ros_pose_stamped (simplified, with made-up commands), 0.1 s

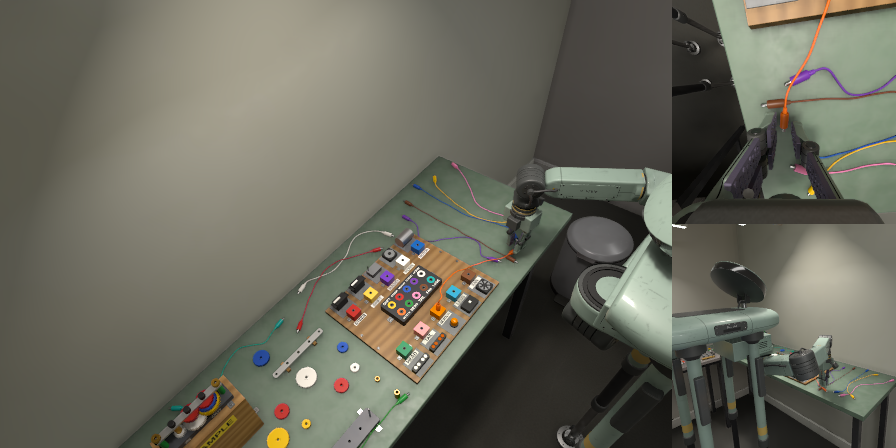R 507 -202 51, 0 1 -100, 99 -14 0, 19. Base. Camera 208 680 1129, 53 -42 -73, -72 -68 -14
pose: {position: {x: 0.5070, y: -0.2021, z: 0.0510}, orientation: {x: -0.754, y: -0.657, z: 0.000, w: 0.004}}
gripper: {position: 0.0189}
base: {forward: 0.0000, left: 0.0000, turn_left: 0.000}

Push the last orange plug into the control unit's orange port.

pose: {position: {x: 0.5058, y: -0.2063, z: 0.0257}, orientation: {x: -0.763, y: -0.646, z: 0.000, w: 0.001}}
base: {forward: 0.0003, left: 0.0000, turn_left: 0.000}
